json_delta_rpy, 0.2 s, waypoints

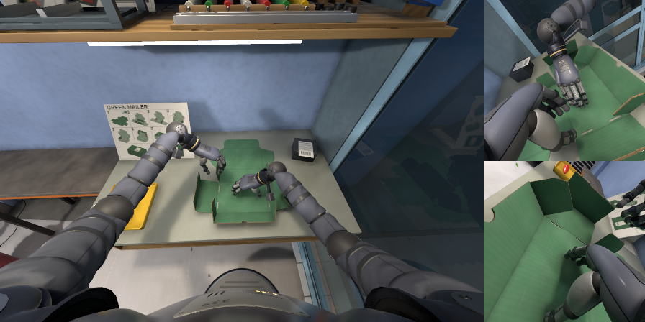R 495 -26 14, 2 1 -100, 13 99 2, 96, tips 15 -11 122, 21 105 124, 4 112 124, -13 107 122, -28 103 103. L 538 121 141, -16 -4 -99, -4 100 -3, 32, tips 15 -23 124, 21 -70 125, 4 -71 125, -13 -71 121, -27 -73 109. Base. Head 0 50. Camera 123 0 705, 64 0 -77, 0 -100 0

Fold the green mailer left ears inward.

{"right": {"position": {"x": -2.2, "y": -2.8, "z": -14.6}, "rotation": {"roll": -0.9, "pitch": 0.9, "yaw": 0.1}, "grip": 0.93, "thumb": {"thumb_x": -0.9, "thumb_y": 4.0, "thumb_z": 0.9}, "index": {"index_x": -0.1, "index_y": 0.6, "index_z": 0.4}, "middle": {"middle_x": 0.0, "middle_y": -7.0, "middle_z": 2.0}, "ring": {"ring_x": 0.0, "ring_y": 0.2, "ring_z": 0.0}, "little": {"little_x": 0.0, "little_y": 0.8, "little_z": -0.7}}, "left": {"position": {"x": 47.9, "y": 2.8, "z": -5.3}, "rotation": {"roll": -0.5, "pitch": -6.5, "yaw": -0.5}, "thumb": {"thumb_x": 0.1, "thumb_y": 0.3, "thumb_z": 0.0}, "index": {"index_x": 0.0, "index_y": 0.8, "index_z": 0.0}, "middle": {"middle_x": 0.0, "middle_y": -0.3, "middle_z": 0.0}, "ring": {"ring_x": 0.0, "ring_y": -0.1, "ring_z": 0.0}, "little": {"little_x": -0.1, "little_y": -0.1, "little_z": 0.0}}}
